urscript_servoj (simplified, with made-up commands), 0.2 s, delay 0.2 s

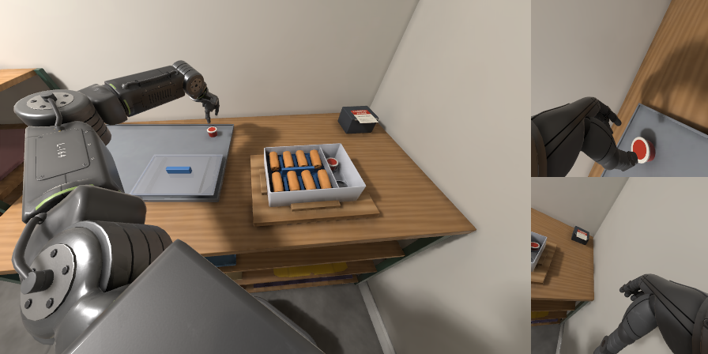R joints 15 132 18 107 -54 71 -154, 398 -315 390, 0 0 -100, 100 0 0, 81, tips 13 -10 103, 18 89 104, 3 90 105, -11 90 102, -24 88 86. L joints 117 76 -120 78 76 -53 19, 548 570 100, -4 16 -99, -97 -25 -1, 30, tips 13 -10 105, 12 -68 105, 5 -37 62, -9 -34 55, -18 -32 50. Torso joints 619. Base. Head 33 48. Camera 118 44 467, 56 36 -75, 54 -84 0
right: servoj([0.2583, 2.3059, 0.3123, 1.8718, -0.9497, 1.2380, -2.6847])
right: rq_move(0)
right: set_thumb([0.013, -0.010, 0.103])
right: set_index([0.018, 0.089, 0.104])
right: set_middle([0.003, 0.090, 0.105])
right: set_ring([-0.011, 0.090, 0.102])
right: set_little([-0.024, 0.088, 0.086])
left: servoj([2.0338, 1.3274, -2.1029, 1.3694, 1.3257, -0.9322, 0.3384])
left: rq_move(159)
left: set_thumb([0.013, -0.010, 0.105])
left: set_index([0.012, -0.068, 0.105])
left: set_middle([0.005, -0.037, 0.062])
left: set_ring([-0.009, -0.034, 0.055])
left: set_little([-0.018, -0.032, 0.050])
set_torso([0.619])
set_base([0.000, 0.000, 0.0000])
set_head([0.5729, 0.8440])

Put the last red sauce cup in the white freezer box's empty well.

left: servoj([1.9494, 1.3246, -2.1111, 1.3059, 1.3583, -0.8348, 0.2968])
left: rq_move(158)
left: set_thumb([0.013, -0.009, 0.105])
left: set_middle([0.005, -0.036, 0.062])
left: set_little([-0.018, -0.033, 0.049])
set_base([0.000, 0.000, 0.0001])
